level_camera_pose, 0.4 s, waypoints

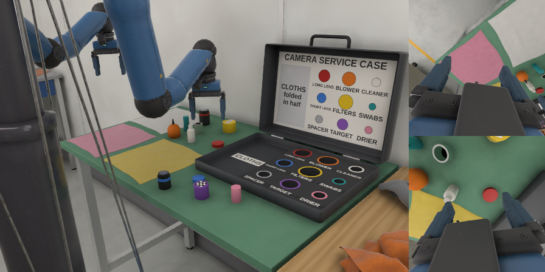R -10 397 1229, 0 100 0, 99 0 -14, 94. L -389 267 1460, 0 100 0, 100 0 -9, 94. Base. Camera 498, -2 36 93, 100 6 0
R497599557500600500599500486094 L403567615500600500600500491094 B500500500

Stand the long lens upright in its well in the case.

R497600579500600500590500456079
